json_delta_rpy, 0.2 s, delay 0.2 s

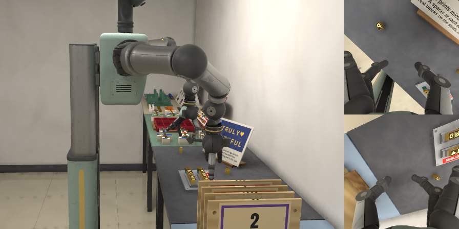R 363 -298 131, 2 5 -100, 26 96 5, 45, tips 0 -32 145, 23 103 129, 0 30 147, -23 101 131. L 359 290 126, -4 2 -100, 76 -65 -5, 59, tips 0 39 145, 23 -102 129, 0 -38 146, -23 -103 129. Base. Camera 52 -1687 611, 11 98 -19, 99 -11 2

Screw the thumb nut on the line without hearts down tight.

{"right": {"position": {"x": 0.2, "y": -0.4, "z": -0.2}}, "left": {"position": {"x": 0.2, "y": -0.5, "z": 0.1}}}
